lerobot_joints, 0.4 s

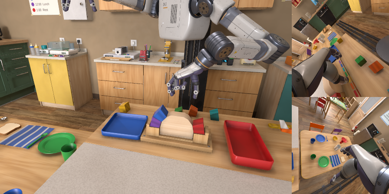R joints 105 15 -83 82 -111 88 -114, 625 7 458, 0 0 -100, 100 0 0, 96, tips 15 -12 123, 21 106 124, 4 106 125, -13 107 122, -28 104 102. L joints -27 53 24 115 86 -74 -52, 358 384 138, -1 -1 -100, -56 83 0, 75, tips 15 -2 124, 24 -91 125, 7 -92 126, -10 -40 66, -21 -39 59. Torso joints 749. Base. Camera 846 866 400, -50 -78 -38, -84 54 0
{"right_j1.pos": 105.2, "right_j2.pos": 14.7, "right_j3.pos": -83.2, "right_j4.pos": 81.5, "right_j5.pos": -110.9, "right_j6.pos": 87.9, "right_j7.pos": -114.1, "right_grip.pos": 100, "right_thumb_x.pos": 14.9, "right_thumb_y.pos": -12.0, "right_thumb_z.pos": 123.1, "right_index_x.pos": 21.1, "right_index_y.pos": 105.6, "right_index_z.pos": 124.2, "right_middle_x.pos": 3.9, "right_middle_y.pos": 106.3, "right_middle_z.pos": 125.3, "right_ring_x.pos": -12.6, "right_ring_y.pos": 106.7, "right_ring_z.pos": 121.6, "right_little_x.pos": -28.2, "right_little_y.pos": 104.3, "right_little_z.pos": 102.2, "left_j1.pos": -26.8, "left_j2.pos": 52.7, "left_j3.pos": 24.4, "left_j4.pos": 115.2, "left_j5.pos": 86.5, "left_j6.pos": -73.8, "left_j7.pos": -51.9, "left_grip.pos": 78, "left_thumb_x.pos": 14.8, "left_thumb_y.pos": -1.7, "left_thumb_z.pos": 124.2, "left_index_x.pos": 23.7, "left_index_y.pos": -91.3, "left_index_z.pos": 125.4, "left_middle_x.pos": 6.7, "left_middle_y.pos": -91.9, "left_middle_z.pos": 125.6, "left_ring_x.pos": -9.6, "left_ring_y.pos": -40.0, "left_ring_z.pos": 66.1, "left_little_x.pos": -21.1, "left_little_y.pos": -38.8, "left_little_z.pos": 59.4, "t1.pos": 749.2, "forward.pos": 0.0, "left.pos": 0.0, "turn_left.pos": 0.0}

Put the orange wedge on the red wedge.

{"right_j1.pos": 105.2, "right_j2.pos": 14.7, "right_j3.pos": -83.2, "right_j4.pos": 81.5, "right_j5.pos": -110.9, "right_j6.pos": 87.9, "right_j7.pos": -114.1, "right_grip.pos": 100, "right_thumb_x.pos": 14.9, "right_thumb_y.pos": -12.0, "right_thumb_z.pos": 123.1, "right_index_x.pos": 21.1, "right_index_y.pos": 105.6, "right_index_z.pos": 124.3, "right_middle_x.pos": 3.9, "right_middle_y.pos": 106.3, "right_middle_z.pos": 125.3, "right_ring_x.pos": -12.6, "right_ring_y.pos": 106.7, "right_ring_z.pos": 121.6, "right_little_x.pos": -28.2, "right_little_y.pos": 104.3, "right_little_z.pos": 102.2, "left_j1.pos": -28.2, "left_j2.pos": 55.6, "left_j3.pos": 21.2, "left_j4.pos": 114.0, "left_j5.pos": 94.1, "left_j6.pos": -82.4, "left_j7.pos": -80.6, "left_grip.pos": 78, "left_thumb_x.pos": 14.9, "left_thumb_y.pos": -1.8, "left_thumb_z.pos": 124.3, "left_index_x.pos": 23.7, "left_index_y.pos": -91.5, "left_index_z.pos": 125.4, "left_middle_x.pos": 6.6, "left_middle_y.pos": -92.1, "left_middle_z.pos": 125.6, "left_ring_x.pos": -9.7, "left_ring_y.pos": -40.3, "left_ring_z.pos": 65.4, "left_little_x.pos": -20.8, "left_little_y.pos": -38.8, "left_little_z.pos": 59.4, "t1.pos": 749.3, "forward.pos": 0.0, "left.pos": 0.0, "turn_left.pos": 0.0}
